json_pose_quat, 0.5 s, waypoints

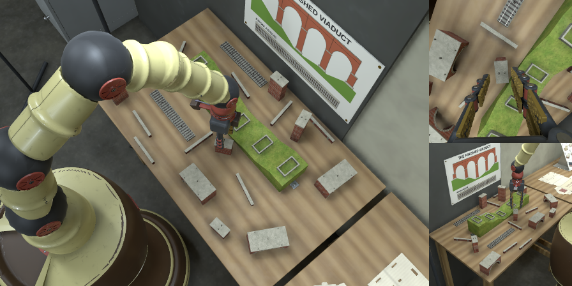R 536 -37 120, -1 0 -100, 83 55 -1, 44. Base. Camera 223 -429 1298, 22 31 -93, 78 -63 -3
{"arm": {"position": [0.536, -0.037, 0.120], "rotation": [0.002, -0.473, -0.881, 0.003], "gripper": 0.044}, "base": [0.000, 0.000, 0.000]}

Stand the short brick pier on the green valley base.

{"arm": {"position": [0.537, -0.036, 0.074], "rotation": [-0.001, -0.453, -0.891, 0.001]}}
